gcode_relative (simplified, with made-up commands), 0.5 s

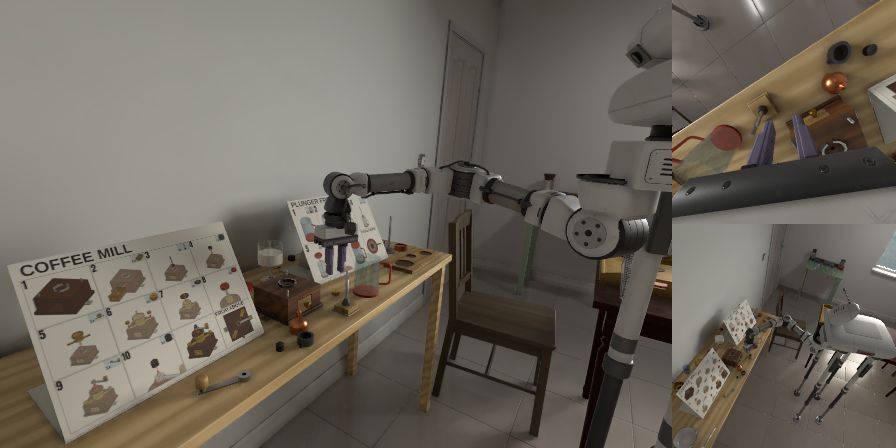R 813 29 143, 0 1 -100, 50 87 1, 26. Base. Camera 446 849 490, 40 -88 -24, -91 -42 3

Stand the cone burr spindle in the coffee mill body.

G91 G1 X-10.7 Y-48.6 Z1.7 A0.1 B-0.2 C-10.8 S25.9
